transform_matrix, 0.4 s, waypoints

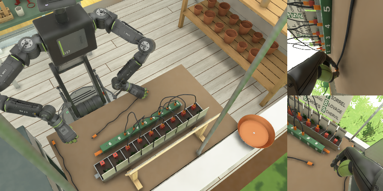R 509 -232 925, 1 20 -98, 99 10 3, 0, tips 9 47 120, 21 46 124, 6 43 69, -10 41 61, -21 40 55. L 419 288 822, -11 78 -61, -99 -15 -1, 0, tips 14 -37 124, 16 -60 126, 7 -45 63, -10 -43 56, -22 -42 51. Base. Camera 1132 -247 2206, -43 31 -85, 56 83 3
right matrix: -0.101 0.995 0.005 0.509 0.975 0.098 0.197 -0.232 0.196 0.025 -0.980 0.925; gripper: 0.000; thumb: 0.009 0.047 0.120; index: 0.021 0.046 0.124; middle: 0.006 0.043 0.069; ring: -0.010 0.041 0.061; little: -0.021 0.040 0.055
left matrix: 0.099 -0.989 -0.110 0.419 -0.606 -0.148 0.781 0.288 -0.789 -0.011 -0.614 0.822; gripper: 0.000; thumb: 0.014 -0.037 0.124; index: 0.016 -0.060 0.126; middle: 0.007 -0.045 0.063; ring: -0.010 -0.043 0.056; little: -0.022 -0.042 0.051
base: 0.000 0.000 0.000

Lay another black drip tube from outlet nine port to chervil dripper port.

right matrix: -0.124 0.990 0.063 0.507 0.963 0.135 -0.232 -0.195 -0.239 0.032 -0.971 0.913; gripper: 0.014; thumb: 0.013 0.027 0.124; index: 0.018 0.068 0.127; middle: 0.006 0.043 0.074; ring: -0.010 0.041 0.065; little: -0.022 0.040 0.059
left matrix: 0.099 -0.989 -0.110 0.419 -0.607 -0.148 0.781 0.289 -0.788 -0.011 -0.615 0.822; thumb: 0.017 -0.052 0.119; index: 0.018 -0.045 0.121; middle: 0.007 -0.045 0.062; ring: -0.010 -0.044 0.055
